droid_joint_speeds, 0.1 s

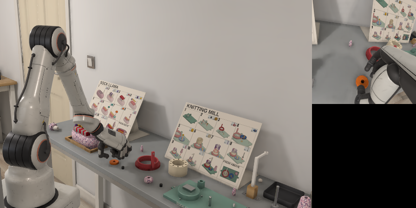R joints -8 19 132 -97 32 145, 588 -14 847, 22 14 -97, 52 -86 -1, 31, tips 23 30 158, 22 103 160, 9 62 105, -14 57 94, -31 55 84. Torso joints 520. Base. Camera -669 -732 1552, 89 36 -29, 39 -92 3

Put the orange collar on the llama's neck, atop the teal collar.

[0.00, 0.04, -0.03, 0.08, 0.03, -0.05, 0.77, 0.000, 0.000, 0.000, 0.000, 0.000, 0.000, 0.000, 0.000, 0.000, 0.000, 0.000, 0.000, 0.000, 0.000, 0.000, 0.000, 0.000, 0.000, 0.00]
